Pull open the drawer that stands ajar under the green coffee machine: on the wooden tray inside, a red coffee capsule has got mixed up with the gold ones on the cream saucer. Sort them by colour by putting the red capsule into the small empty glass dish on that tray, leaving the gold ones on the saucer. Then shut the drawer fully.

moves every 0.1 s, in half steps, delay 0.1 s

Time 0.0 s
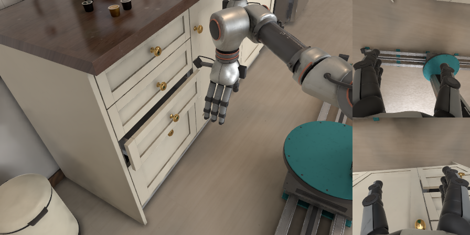C542 R549622496500600500447500415126t500425645i523574647m500574647r477574647e621569542 L527626406500600500553500585126t500576645i523426647m500426647r477426647e580573338

hold
Li500498499r500498499
Li500490495r500490495
Li500486493r500483491
Li500480489r500478487
Li500485491r500485490
Li500487491r500489492
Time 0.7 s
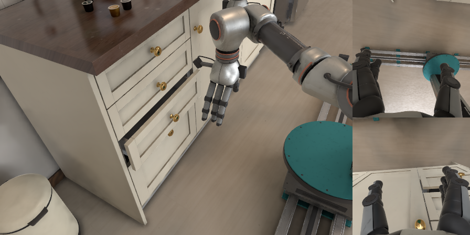C542 R549622496500600500447500415126t500425645i523574647m500574647r477574647e621569542 L527626406500600500553500585126t500576645i523409638m500426647r477407637e580573338

Li500491493r500493495
hold
Lt500499500m500501500r500497498
L499504503501508502500t500494500m500506500
L496510506502518506500t500488500m500512500
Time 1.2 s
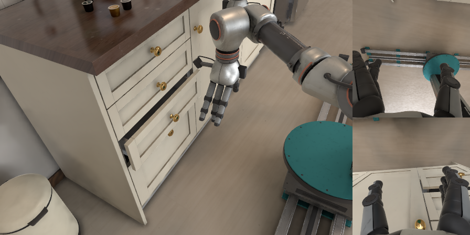C542 R549622496500600500447500415126t500425645i523574647m500574647r477574647e621569542 L527627406499600500555500583126t500574645i523398630m500428647r477398630e580573338

L492516512502530510500t500489500m500511500
L489520515501540513500t500490500m500511500
L488524518502546514500t500492500m500511500
L488524518502548516500m500511500
L488524518501548517500t500494499m500511499
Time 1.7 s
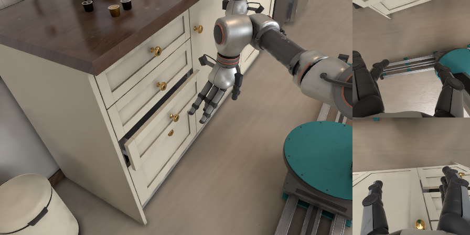C542 R549622496500600500447500415126t500425645i523574647m500574647r477574647e621569542 L524632410488599504582507557095t500559646i523398630m500447647r477398630e577570336

L485524517499548518500t500494499m500511499
L485526517499548518500t500492499m500512500
L488526518496548517500t500492500m500513501
L488524518494548518500t500491500m500510501
L488524518495548519500t500491500m500505500
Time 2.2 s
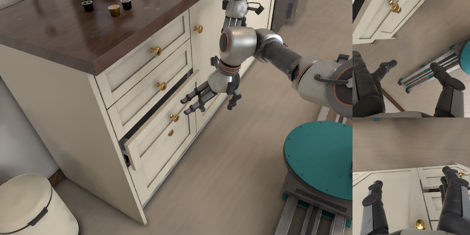C542 R549622496500600500447500415126t500425645i523574647m500574647r477574647e621569542 L521639415477597508596522518071t500551645i523398630m500462647r477398630e574569336

L487524516495546519500t500491500m500503500e487492499
L485524517492546518500t500491500e484492502
L485524517492546518500t500490500e487496505
L487526516491546519500t500497500m500508499e491500504
L487524516489546522500t500488498i500502502m500521494r500502502
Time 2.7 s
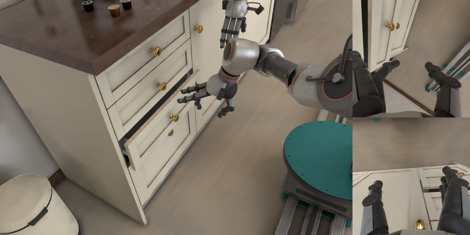C542 R549622496500600500447500415126t500425645i523574647m500574647r477574647e621569542 L516646420463592515586539468052t500538645i523398630m500468647r477398630e570568337

L487524516489544522500t500496500i500500499m500499500r500499499
L485524517489544520500
L485526517487544521500i500498498
L485524517486544523500t500501500i500498498
L487524516486544523500
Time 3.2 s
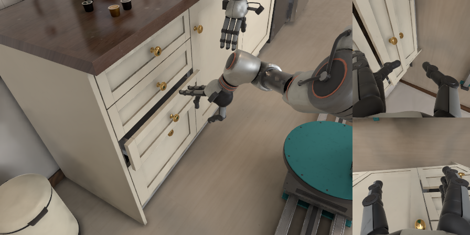C542 R549622496500600500447500415126t500425645i523574647m500574647r477574647e621569542 L512652424454586521559547435048t500534645i523401632m500468647r477399630e568569340

L487524516486542523500
L485524517484540524500
L485524517482540525500i500497498
L485524515482540525500
L486524514482540525500i500496496e492508518
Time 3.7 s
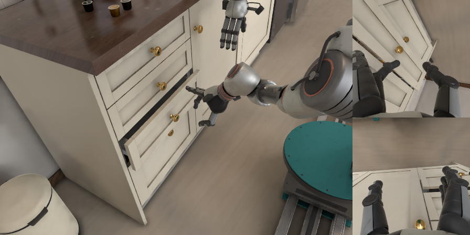C542 R549622496500600500447500415126t500425645i523574647m500574647r477574647e621569542 L508659429444578528516543411050t500535645i523401632m500467647r477399630e567572344

L485524517483540527500e493508520
L485524517481538527500
L485524515479538528500
L485524515479536528500
L485524515479536528500
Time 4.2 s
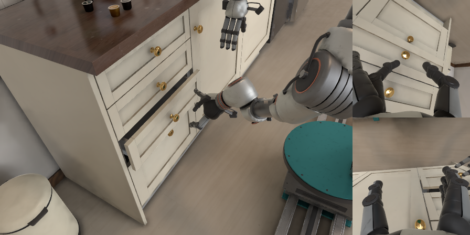C542 R549622496500600500447500415126t500425645i523574647m500574647r477574647e621569542 L503665434437569536473523407050t500535645i523398629m500467647r477399630e566575350

L485522515479534528500
L485522515479532528500
L489518511483526522500
L492512508489516515500
L495506504493508509500
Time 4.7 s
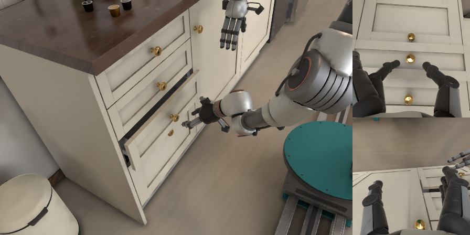C542 R549622496500600500447500415126t500425645i523574647m500574647r477574647e621569542 L499671438432560542445496417050t500535645i523397629m500467647r477399630e565579358

L499502503497504503500
hold
hold
L497502503
L480510515
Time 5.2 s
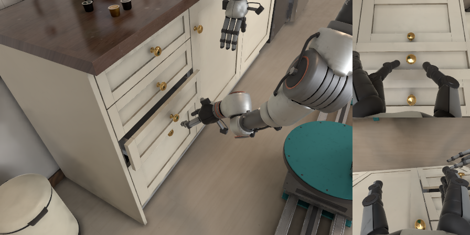C542 R549622496500600500447500415126t500425645i523574647m500574647r477574647e621569542 L499672438432559543443493418050t500535645i523397629m500467647r477399630e565579360

L463518526
L452520531
L453518532t500497500m500503500
L459514528t500492500m500509500
L469508519t500488500m500512500
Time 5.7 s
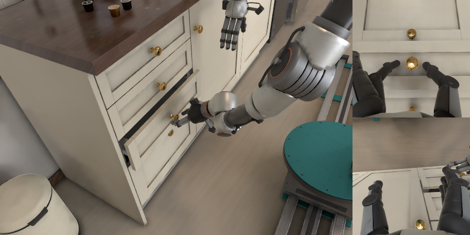C542 R549622496500600500447500415126t500425645i523574647m500574647r477574647e621569542 L488676446431559543443493418047t500534645i523397629m500468647r477399630e560581372

L482504509t500488500m500512500
Lt500497500m500504499r500499499
Lt500491497i500503503m500514495r500501501
Lt500484494i500505505m500525489r500504503
Lt500479491i500506505m500531485r500507505
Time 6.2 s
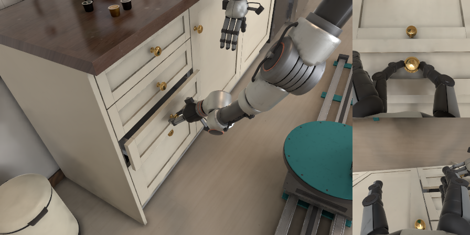C542 R549622496500600500447500415126t500425645i523574647m500574647r477574647e621569542 L485677448432559543443493418028t500525645i523398630m500479646r477400631e558581377

Lt500477490i500506505m500532483r500507505
Li500506505m500532483r500507505
Lt500477491i500507505m500532484r500507504
Lr500507504
L507500497i500505504r500507504
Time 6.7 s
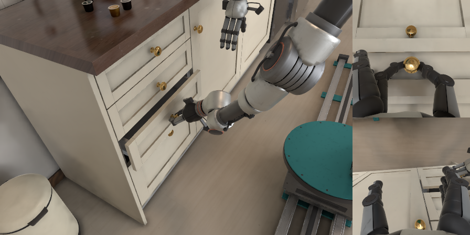C542 R549622496500600500447500415126t500425645i523574647m500574647r477574647e621569542 L485677448431559542443493418020t500521643i523408638m500483645r477410639e558581378

L521500489i500506503m500531483r500507504
L538500478499502498500
L561500464i500504502r500507504
L574500454497502497500i500505503e528496432
L585500448t500478491i500506503r500507504
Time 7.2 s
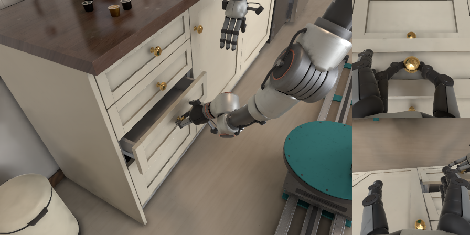C542 R549622496500600500447500415126t500425645i523574647m500574647r477574647e621569542 L493677442432560542443493418020t500521643i523415642m500484646r477413640e562582371

L590500446498502496500
L593500442498502496500
L593500442498502496500t500479492i500502501m500530484
L593500442498500494500
L592500445496500495500
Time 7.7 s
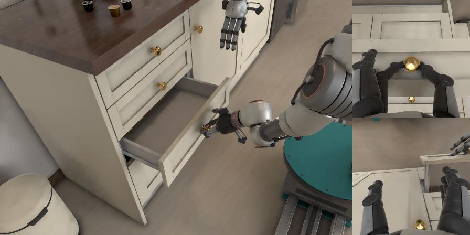C542 R549622496500600500447500415126t500425645i523574647m500574647r477574647e621569542 L516677428434563541443493418020t500521643i523422645m500483646r477413640e571579352

L592500445e525480451
L593500442498500496500t500481493m500528485
L593500442498500494500
L593500442496500495500t500482493m500527486
L594500444496500495500t500483494m500526487
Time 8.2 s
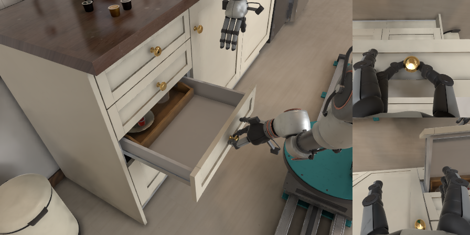C542 R549622496500600500447500415126t500425645i523574647m500574647r477574647e621569542 L542677411436566540442493419020t500521644i523422645m500483646r477413640e580572337

L593500442498500494500
L593500442498500494500
L590500446496500495500t500484494m500525487
L580500452
L568500459498498496500
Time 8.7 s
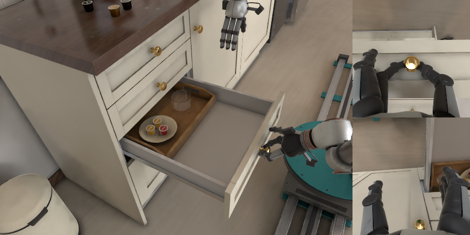C542 R549622496500600500447500415126t500425645i523574647m500574647r477574647e621569542 L565677397439568539441494419020t500521644i523422645m500483646r477413640e588568329

L549500471t500485495m500524488
L535500479497500497500
L518500491
L509500496
L506500498499498498500r500507504
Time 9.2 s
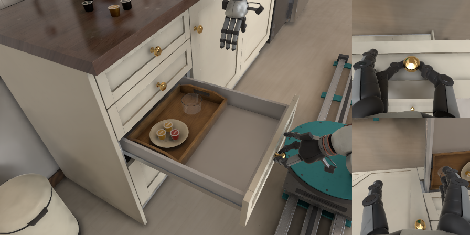C542 R549622496500600500447500415126t500425645i523574647m500574647r477574647e621569542 L572677392439569539441494419020t500521644i523422645m500483646r477413640e590567328

hold
Lt500489496m500518492r500505503
Lt500496499m500507498r500502501
L507500497t500501500m500499500r500500499
Lt500502500r500501500
L509500496t500502500m500499500r500500501
Lt500502499m500499499r500501501
L509496496t500505500i500495498m500494499r500498499
L516478491t500512500i500486492m500487499r500492494
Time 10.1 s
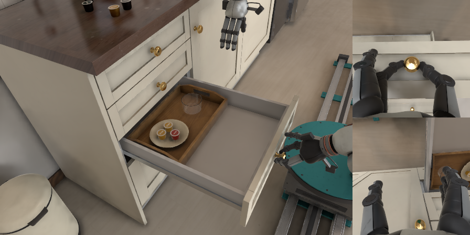C542 R549622496500600500447500415126t500425645i523574647m500574647r477574647e621569542 L573677392440570538442494419029t500525644i523422645m500479647r477412640e591567327

L521458487t500514500i500483489m500484499r500488492e491472478
L518438486499500498500t500510501i500484489m500491500r500489492
L513422488498500496500t500502500i500488491m500497500r500492494
L494410496497500493500i500492494m500501500
L470408506494498492500t500498500i500495496r500496496
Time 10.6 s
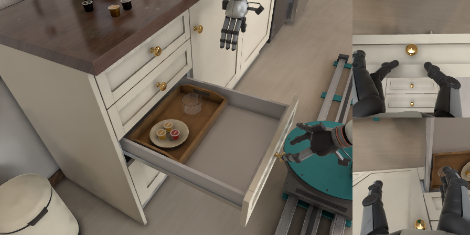C542 R549622496500600500447500415126t500425645i523574647m500574647r477574647e621569542 L578661389442573537442494419055t500538645i523401632m500465646r477400632e585554318

L440432518494498490500r500498498
L419460529496498491500r500498498
L407486536497498493500r500497497
L405506537497498493500
L404514540498500494500e464512523
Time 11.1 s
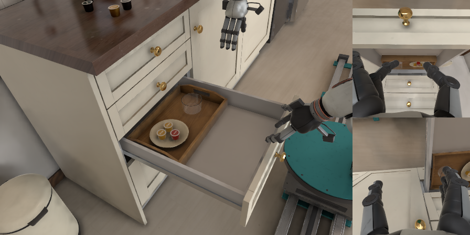C542 R549622496500600500447500415126t500425645i523574647m500574647r477574647e621569542 L558649395448579532443496418053t500536645i523398630m500465646r477400631e574546318

L406516539498500494500
L405516537497498493500
L405516537497498493500
L406516539498498494500
L405516537498498494500
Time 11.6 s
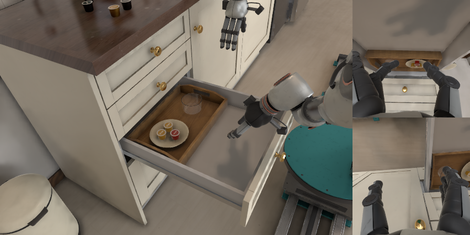C542 R549622496500600500447500415126t500425645i523574647m500574647r477574647e621569542 L532654406453583530443498418053t500536645i523398630m500465646r477400631e565552326

L407516536497498493500
L407514536497498493500
L406514539497498493500
L405514537497498493500
L411516537497498493500
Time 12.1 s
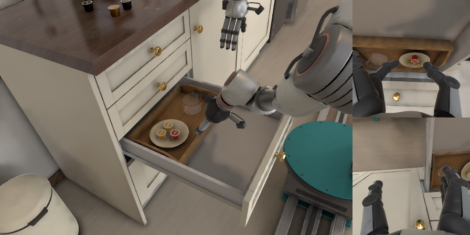C542 R549622496500600500447500415126t500425645i523574647m500574647r477574647e621569542 L505658416458587528444500417053t500536645i523398630m500465646r477400631e554557340

L419514533496498495500
L439508525497498497500
L460504514
L481502506499498498500
L492500501
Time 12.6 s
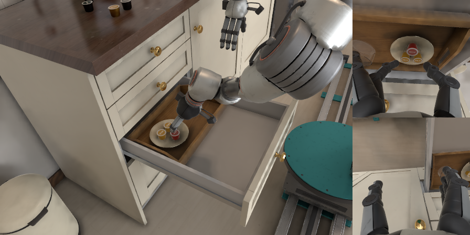C542 R549622496500600500447500415126t500425645i523574647m500574647r477574647e621569542 L489661423461589525445500416053t500536645i523398630m500465646r477400631e547560349

hold
hold
L495524504
L490546508
L490554508
